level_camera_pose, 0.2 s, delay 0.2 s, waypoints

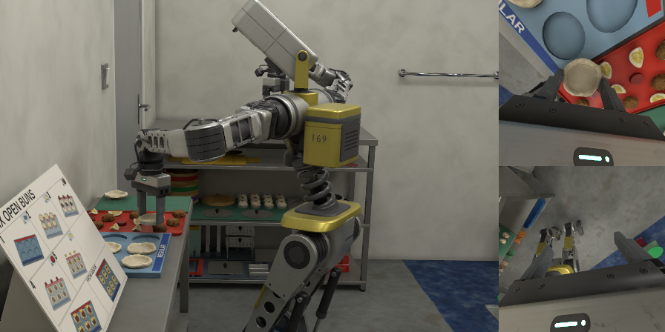R 98 294 2269, 0 100 0, 52 0 85, 110. L -252 512 1690, 0 100 0, -73 0 69, 65. Camera 1429, 1 21 98, 100 -3 0
R525574817500600500552500585110 L437628673500600500427500569065

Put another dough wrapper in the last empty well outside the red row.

L435628657500600500427500568064
